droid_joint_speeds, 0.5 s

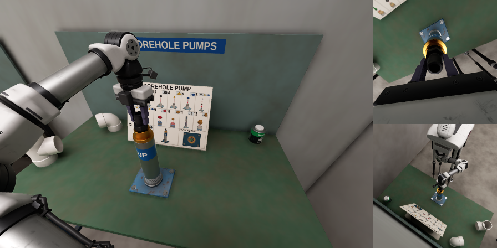R joints -81 114 69 96 63 106 -6, 649 205 370, 0 0 -100, -31 -95 0, 40. Torso joints 687. Base. Head 5 36. Camera 257 8 647, 80 7 -59, 9 -100 0

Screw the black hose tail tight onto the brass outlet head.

[0.00, 0.00, 0.00, -0.01, 0.00, 0.00, -2.01, 0.63, 0.000, 0.000, 0.000, 0.000, 0.00, 0.00]
